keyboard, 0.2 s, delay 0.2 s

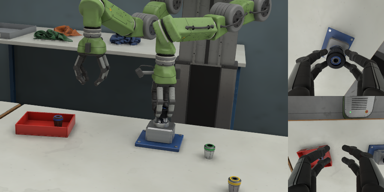R -160 386 1404, 0 100 0, 98 0 -20, 31, tips 18 -23 147, 18 24 147, -18 23 147, -18 -23 147. L 80 434 1262, 1 100 0, -14 0 99, 42, tips 19 29 146, 18 -29 146, -18 -28 146, -18 29 146. Base. Camera 544, 2 30 96, 100 -5 0

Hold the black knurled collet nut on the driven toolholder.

R> x1 L> w1 q25 z2 index 0 -1 0
